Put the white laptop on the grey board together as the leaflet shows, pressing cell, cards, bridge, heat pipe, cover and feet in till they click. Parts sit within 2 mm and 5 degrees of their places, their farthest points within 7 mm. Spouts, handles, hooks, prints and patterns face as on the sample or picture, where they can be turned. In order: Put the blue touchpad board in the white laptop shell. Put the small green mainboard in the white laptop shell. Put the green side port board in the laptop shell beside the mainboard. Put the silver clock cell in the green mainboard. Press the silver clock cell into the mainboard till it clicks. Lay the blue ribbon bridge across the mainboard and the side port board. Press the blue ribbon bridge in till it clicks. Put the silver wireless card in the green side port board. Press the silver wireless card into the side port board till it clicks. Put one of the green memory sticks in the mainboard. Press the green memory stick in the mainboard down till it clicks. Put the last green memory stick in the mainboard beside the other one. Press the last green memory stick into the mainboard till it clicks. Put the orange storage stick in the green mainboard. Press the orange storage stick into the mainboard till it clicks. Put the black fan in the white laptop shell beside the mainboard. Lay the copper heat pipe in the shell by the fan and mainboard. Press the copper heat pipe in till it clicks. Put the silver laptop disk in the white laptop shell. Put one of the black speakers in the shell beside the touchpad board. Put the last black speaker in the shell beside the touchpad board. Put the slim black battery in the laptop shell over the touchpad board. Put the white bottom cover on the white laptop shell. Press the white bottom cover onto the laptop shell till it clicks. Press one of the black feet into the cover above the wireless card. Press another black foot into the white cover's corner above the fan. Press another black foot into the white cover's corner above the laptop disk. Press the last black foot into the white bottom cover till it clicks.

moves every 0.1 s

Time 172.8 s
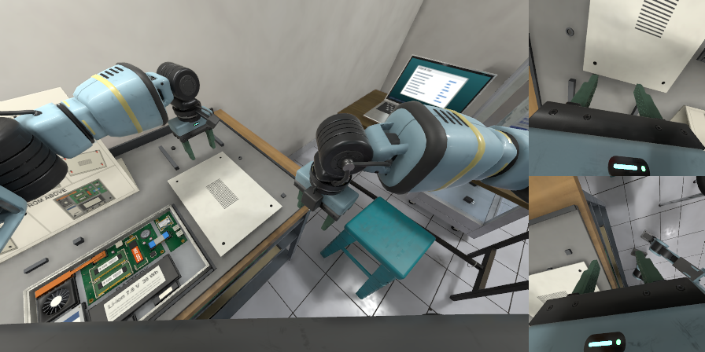C550 R527599305499600499571500429064e604545294 L448599364500600499429500429064e411544297 E499550

R472501500500450500500 L490509515501505500500
R472501500500451500500e474497512 L496508507
R472501500500451501500e476497510 L499505502
R473500500500450501500e475498509
R473501500500451500500
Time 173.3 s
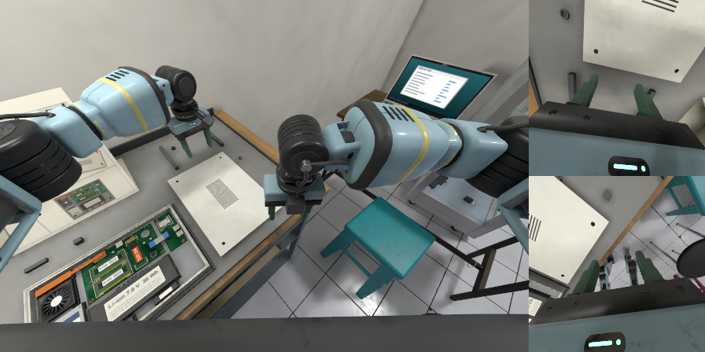C550 R512600305499600499599501515064e590544300 L445602368500600500426500432064e414545298 E499550

R476503500500456500500
R480505501500463500500
R487508500500476500500
R493509500500487500500
R498507500
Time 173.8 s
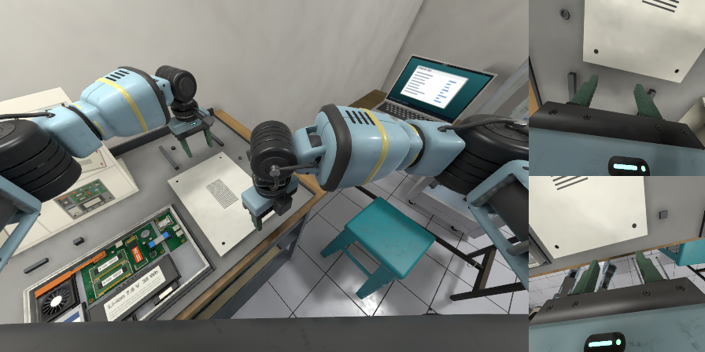C550 R503602304499600499576501565064e580546302 L445602368500600500426500432064e414545298 E499550

R500504500
R500502500
hold
hold
R499500501 L501501500
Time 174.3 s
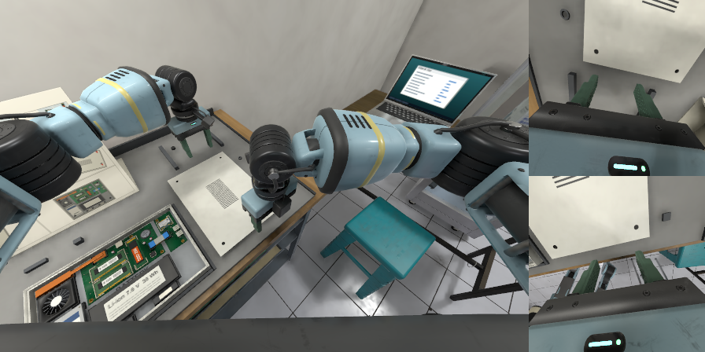C550 R503604304499600499574501567064e580546302 L446602368500600500426500432064e414545298 E499550

R499500501500500501500 L501504500
R498502501 L501509500499501501500
R498505502 L501514500
R499511501 L502518499
R500516500 L501518499
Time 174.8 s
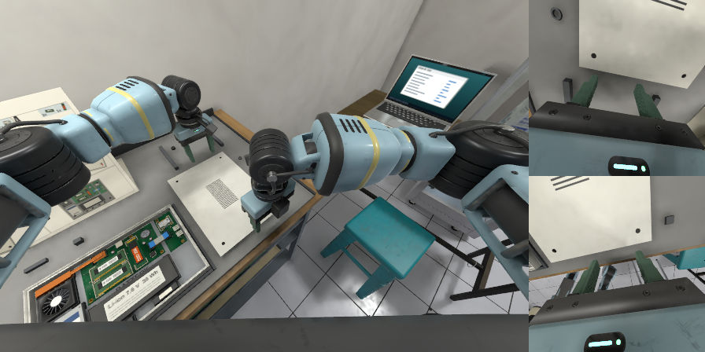C550 R502607305499600499574502567064e580548302 L446609368499600499426499433064e416548298 E499550

R500518500 L500513500
R500516500 L500507500
R499510500
R499505501 L500500499
R498502502 L501500498
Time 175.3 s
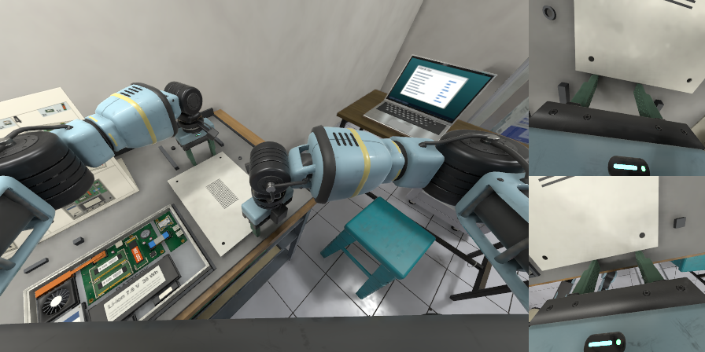C550 R502613305498600499574502567064e579552302 L446611368500600499426499433064e416550298 E499550

R497500503 L503500496
R496499505 L505500495
R495499506 L506500494
R494499507 L508500494
L509501494
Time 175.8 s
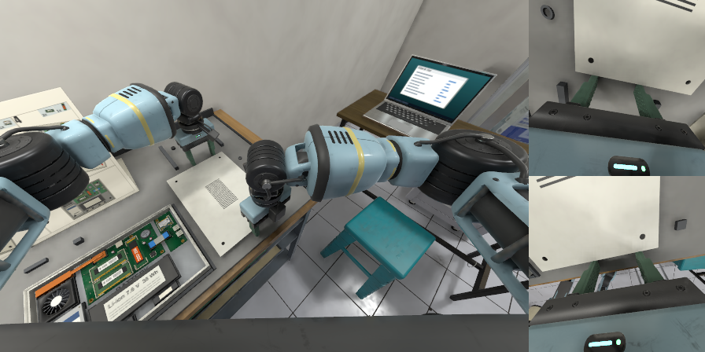C550 R501613306500600497574502567064e578552302 L446611367498600501427499432065e414550297 E499550

hold
hold
R494495508 L509497494
R494490508 L509492494
R495480507 L509483493e499489501
R495473506 L510477493497501497500
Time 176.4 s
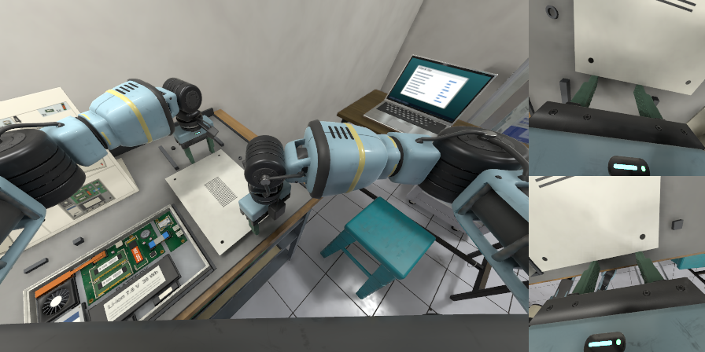C550 R501611306501600496574502567064e578550302 L446609367497600502427499432065e413548297 E499550

R496477507503500503500 L509480493497500497500
R496486508503498503500 L507489491497499498500
R498492510503496503500 L504496488497497498500
R499495511503494503500 L501499485497494497500
R501497513502491503500 L498501480497491497500
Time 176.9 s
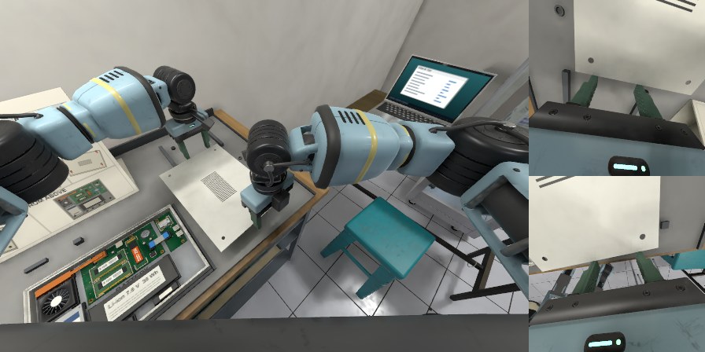C550 R502604307501600497569502572064e579547302 L444601365497600501431499427065e409545296 E499550

R501497514502489503500 L496500477498489497500
R501497515503487503500 L495500475498488497500
R500497515503487503500 L496500474498487497500
R499497516502486503500 L496500472498487497500
R497497516502486504500 L497500472498487497500e476500485
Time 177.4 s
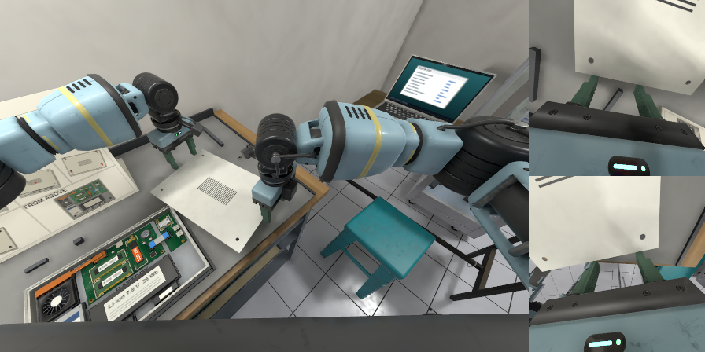C550 R506604313502600497550501587064e582546302 L435601354496600501451499413065e395546289 E499550

R496497515502486504500 L498500472498487496500e478499486
R495497515502486504500 L500500472498487496500e479500485
R493497514501487504500 L500499471499487496500
R491497511501490504500e497492501 L501499473499488496500
R491497506 L506500482499493496500
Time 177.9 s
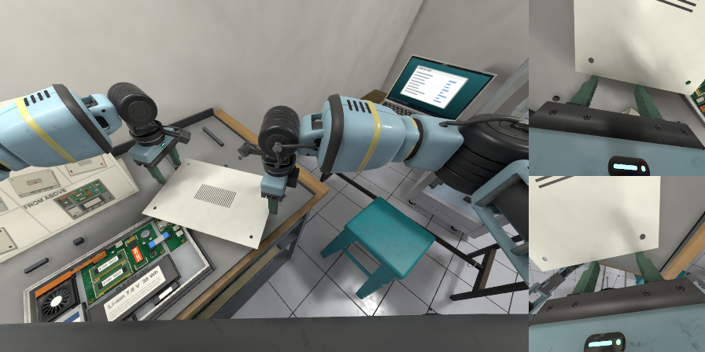C550 R508604319502600498526502596064e582544302 L429601341496600500475500403065e383545281 E499550

L510500491
hold
hold
hold
R492497502 L512500497
R494497501 L514500497
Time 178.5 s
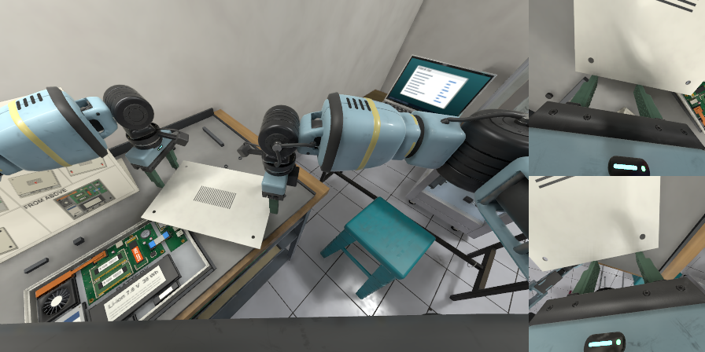C550 R508604319502600498524502597064e582543302 L429601340496600501477500403065e382545280 E499550

R499498499502504504500 L521500497
R506498496502505504500 L528500498499502497500
R514498493501506504500 L537500498499504496500
R521498492501507504500 L545500497498504496500
R527499490501507504500 L551501497498505496500
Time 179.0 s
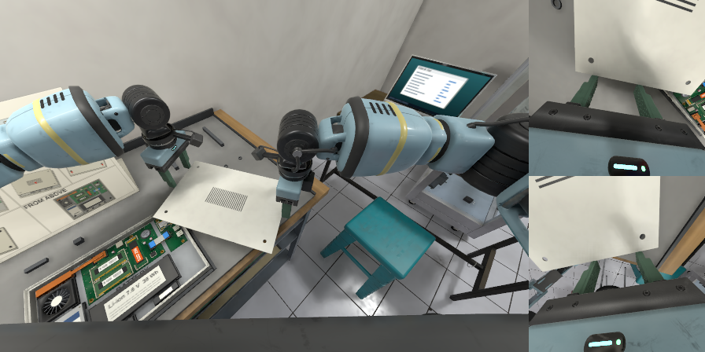C550 R518605315502600498529501596064e592544299 L439602340496600500472499404064e388546285 E499550

R530499488501508504500 L555501497499506496500e528500519
R531499488502508503500 L556501496499506497500
R531498488502508503500 L556501496499506497500
R531498488501508504500e536497477 L556501496499506496500
R531499489501507504500 L557501496499506496500
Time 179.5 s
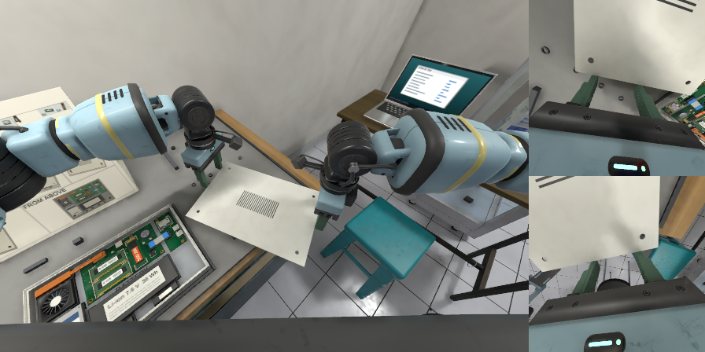C550 R538605307502600498539501592064e612543289 L463602340496600500462499407064e404546294 E499550

R531499489502507503500 L557501495499506496500
R531500489502507503500 L556501494498506496500
R528499490502506504500 L553501494498506496500
R525499491502505503500 L549501494499505496500e536500508
R518499494501504503500 L541501494499504496500
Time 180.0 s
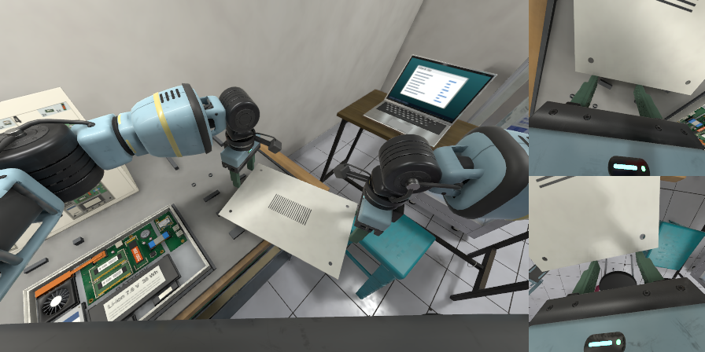C550 R557606300501600498548501588064e628543273 L486603341496600501453499412064e423547300 E499550

R511499497501503503500 L533500494498503497500
R504498499 L524500494
R499498502502501503500 L517499494499501496500
L513499495
hold
